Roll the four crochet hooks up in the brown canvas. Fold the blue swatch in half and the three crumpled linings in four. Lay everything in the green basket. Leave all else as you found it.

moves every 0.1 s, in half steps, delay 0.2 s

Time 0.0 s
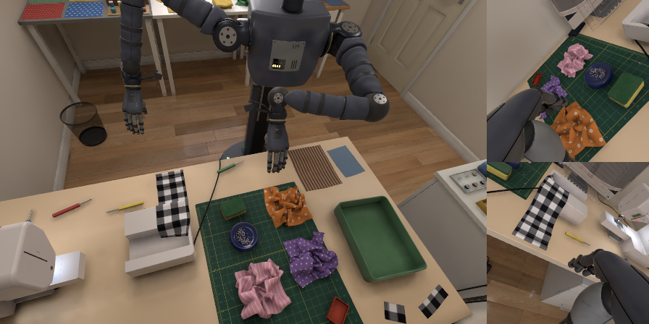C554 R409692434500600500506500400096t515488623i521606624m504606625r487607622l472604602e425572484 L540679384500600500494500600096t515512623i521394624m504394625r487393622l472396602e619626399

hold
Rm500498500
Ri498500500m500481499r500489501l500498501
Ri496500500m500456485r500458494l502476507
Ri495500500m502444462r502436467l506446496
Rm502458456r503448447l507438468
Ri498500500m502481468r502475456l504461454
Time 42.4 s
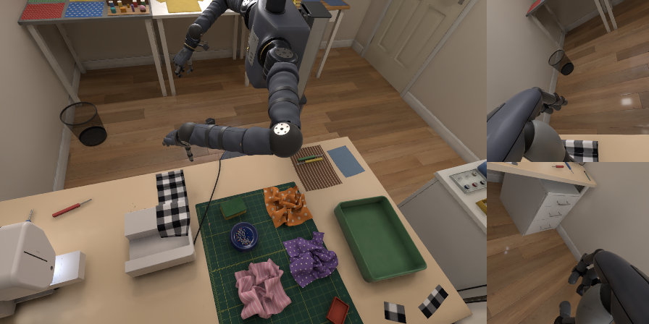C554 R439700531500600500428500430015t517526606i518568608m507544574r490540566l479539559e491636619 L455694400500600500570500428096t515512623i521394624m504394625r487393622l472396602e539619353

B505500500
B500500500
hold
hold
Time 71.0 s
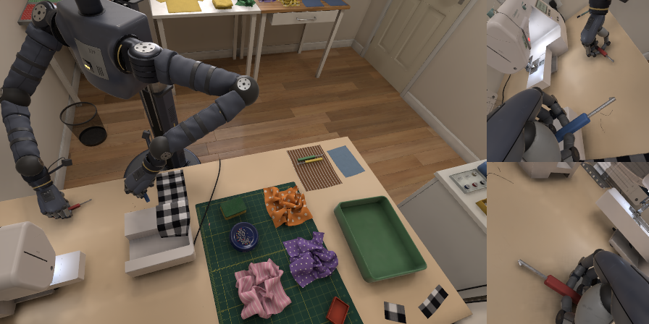C554 R348734347500600500555500416003t517533606i519558607m507544573r490540565l479540558e294668434 L427695352500600500584500554003t518466606i519442607m507455563r490457556l478458551e512621404

Rm500500497r500500497l501500498
Rm500500497l500500498
Rm500500497r500500497l500500498
hold
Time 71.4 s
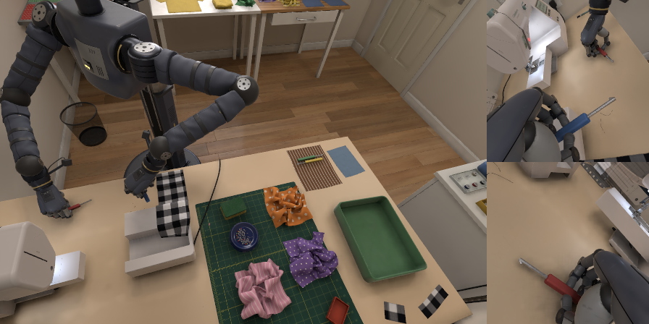C554 R348734347500600500555500416002t518534606i519558607m507544569r490540561l479540556e294668434 L427695352500600500584500554003t518466606i519442607m507455563r490457556l478458551e512621404

Rm500500497r500501497l500500498
R501498502
R501490502m500500497r500501498l500501498
R500482500
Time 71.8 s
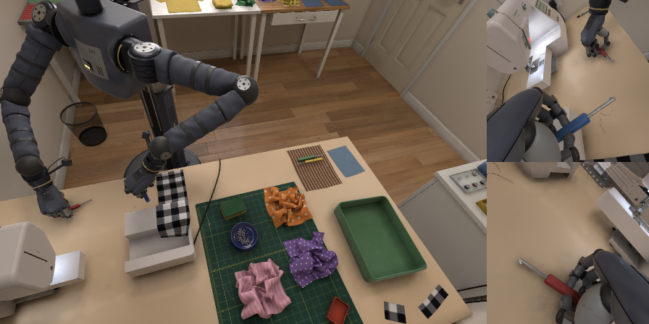C554 R348733347500600500555500416002t518534606i519558608m507544566r490541558l479540553e294668434 L427695352500600500584500554003t518466606i519442607m507455563r490457556l478458551e512621404

R499478498
R500480500i500495498m500501499r499501499l500501499
R500482500
R497480504
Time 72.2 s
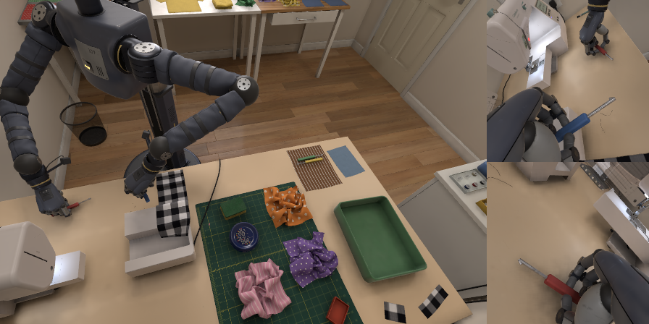C554 R348731348500600500555500416002t518534606i519558608m507544563r491541557l479541552e293667434 L427695352500600500584500554003t518466606i519442607m507455563r490457556l478458551e512621404

R493478508500504500500i501495497r500502499
R488470515500508500500
R482460525500510500500
R472452537500514500500
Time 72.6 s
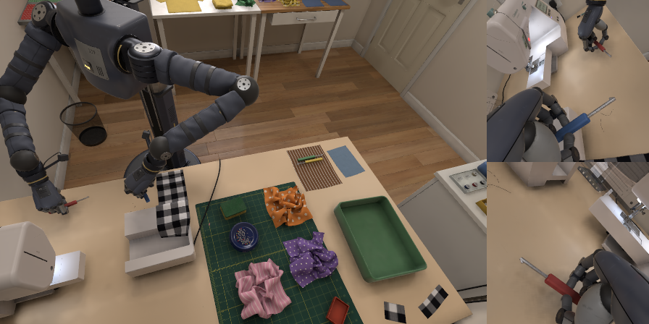C554 R347726349500600500553500415003t518534606i518558608m507545563r490543556l478541551e289666435 L427695352500600500584500554003t518466606i519442607m507455563r490457556l478458551e512621404

R461448547502520499500
R455452557502526499500
R450460564500532500500
R447468568500534500500
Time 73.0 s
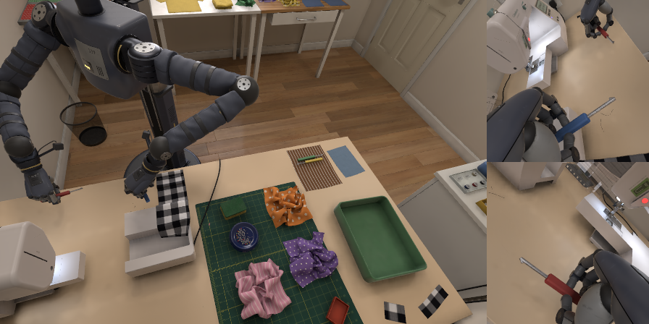C554 R340715357500600500542500409003t518534606i518558608m507545563r490543556l478541551e280665445 L427695352500600500584500554003t518466606i519442607m507455563r490457556l478458551e512621404

R445472567502534499500e460492566
R444478570503532501500t499503499e463488567
R444482570501532502500e466490569
R444486570500530500500
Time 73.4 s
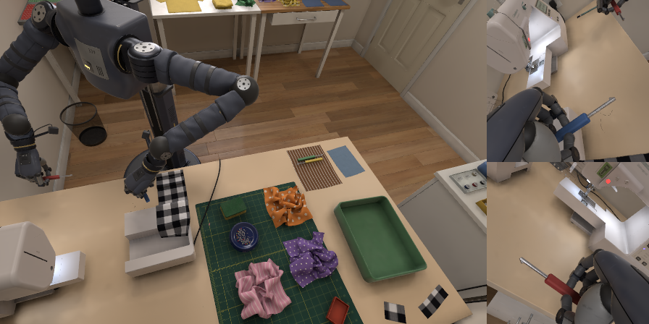C554 R329708372500600500518499402003t518534606i518558608m507545563r490543556l478541551e271663460 L427695352500600500584500554003t518466606i519442607m507455563r490457556l478458551e512621404

R442488571502530499500
R445492567503528501500
R453494556503522501500
R462498544501516502500
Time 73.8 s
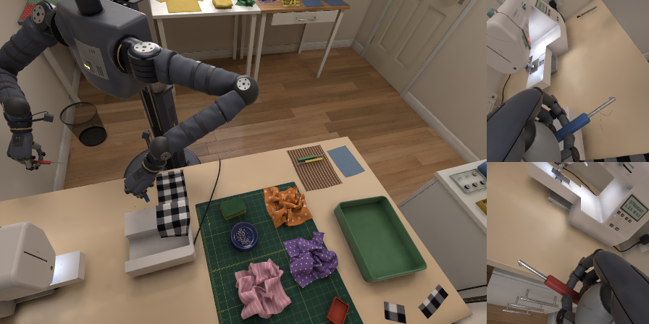C554 R317705387500600500495500400003t517534606i518558608m507545563r490543556l478541551e265661476 L427695352500600500584500554003t518466606i519442607m507455563r490457556l478458551e512621404

R474500532500512500500
R485500519500508500500
hold
hold
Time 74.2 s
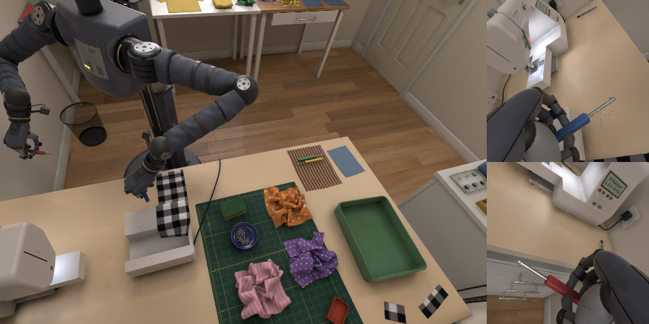C554 R310704396500600500484500401003t517534606i518558608m507545563r490543556l478541551e263658485 L427695352500600500584500554003t518466606i519442607m507455563r490457556l478458551e512621404

hold
hold
hold
B500500495
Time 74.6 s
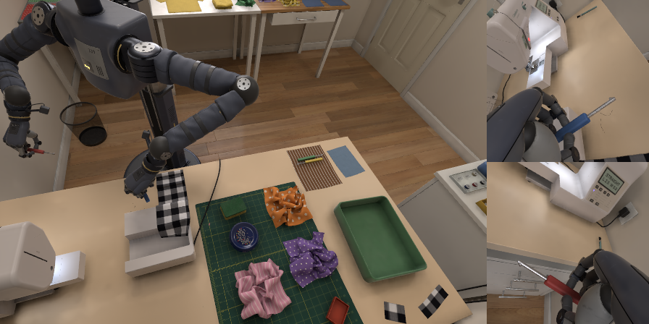C554 R309704396500600500483500401003t517534606i518558608m507545563r490543556l478541551e263658485 L427695352500600500584500554003t518466606i519442607m507455563r490457556l478458551e512621404

B500500485
B500500472
R498500501 L496498500 B500500461
R497500504 B500500451
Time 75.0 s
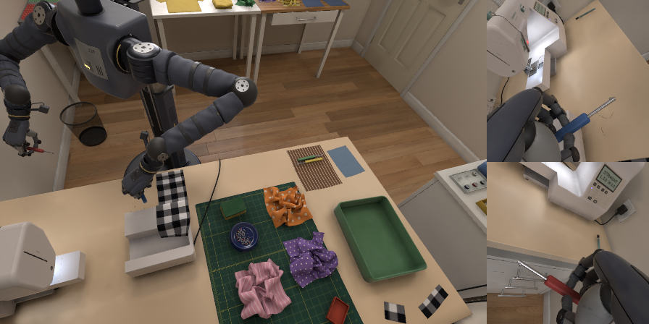C554 R307704400500600500479500402003t517534606i518558608m507545563r490543556l478541551e264658490 L422695351500600500586500551003t518466606i519442607m507455563r490457556l478458551e509621399

B500500442
B500500435
L500500500 B500500429
B500500425
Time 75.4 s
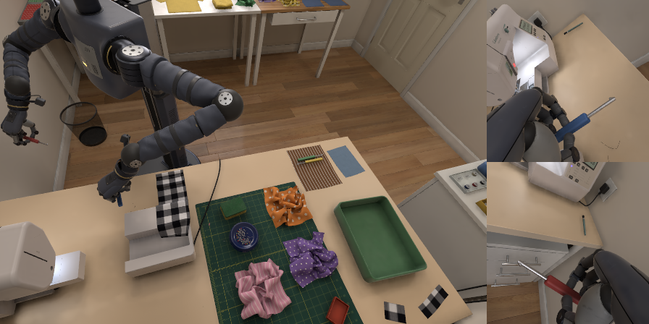C554 R296704416500600500463500407003t517534606i518558608m507545563r490543556l478541551e269658512 L401695348500600500593500536003t518466606i519442607m507455563r490457556l478458551e495621381

R498500501 L498500501 B500500422
B500500421
B500500421
B500500423
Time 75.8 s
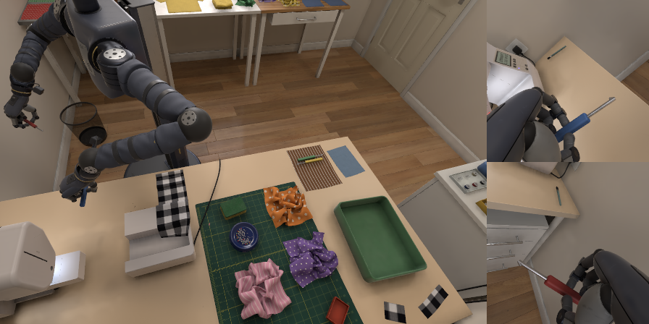C554 R285704439500600500443500418003t517534606i518558608m507545563r490543556l478541551e281658539 L372695349500600500599500513003t518466606i519442607m507455563r490457556l478458551e471621360

B500500427
B500500432
B500500439
L502500499 B500500448
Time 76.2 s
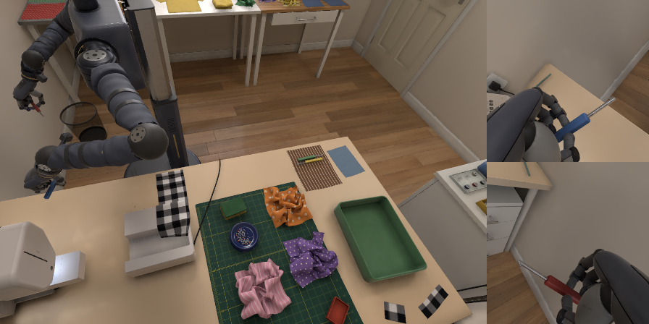C554 R280704464500600500426500433003t517534606i518558608m507545563r490543556l478541551e299658562 L346695356500600500600500491003t518466606i519442607m507455563r490457556l478458551e445621345

R502500499 B500500458
B500500468
R501500497 L502500499 B500500479
B500500490
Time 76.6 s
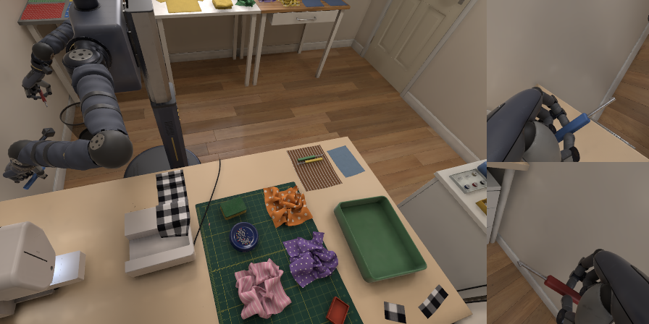C554 R281705479500600500418500443003t517534606i518558608m507545563r490543556l478541551e311658574 L331695364500600500598500478003t518466606i519442607m507455563r490457556l478458551e428621339

L504500498 B498500498
B493500501
R502498499 B486500501
B479500501
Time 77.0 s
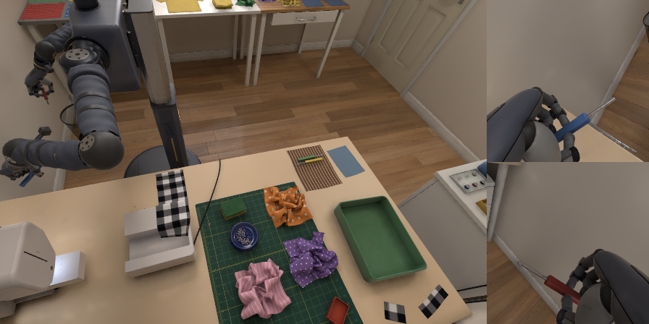C554 R281705481500600500417500445003t517534606i518558608m507545563r490543556l478541551e314658575 L330695365500600500597500476003t518466606i519442607m507455563r490457556l478458551e427621339

B473500501
B468500500
B462500500
B457500500
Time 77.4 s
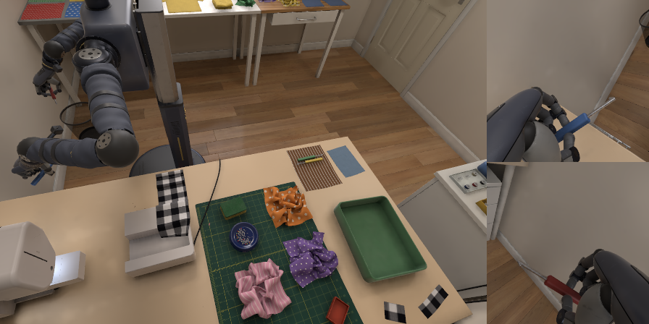C554 R291705483500600500417500444003t517534606i518558608m507545563r490543556l478541551e321658577 L340695367500600500597500476003t518466606i519442607m507455563r490457556l478458551e434621341

B452500501
B447500501
B442500501
B438500501
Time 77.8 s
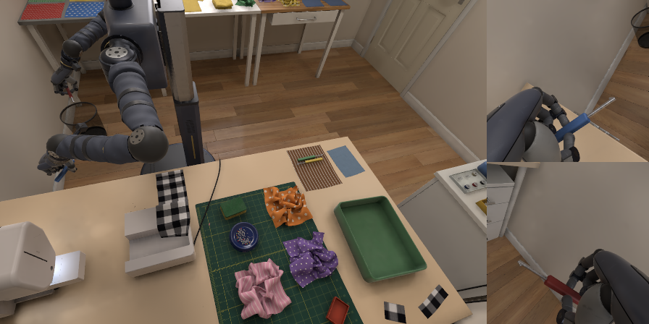C554 R312705488500600500417500444003t517534606i518558608m507545563r490543556l478541551e344658582 L361695372500600500597500477003t518466606i519442607m507455563r490457556l478458551e458621347

B435500501
B433500500
B430500500
B428500501
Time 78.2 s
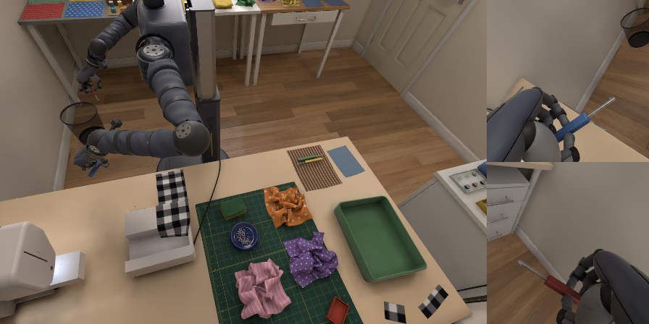C554 R339704494500600500417500444003t517534606i518558608m507545563r490543556l478541551e371658589 L388695379500600500597500477003t518466606i519442607m507455563r490457556l478458551e485621354

B427500501
B426500501
B425500501
B426500501
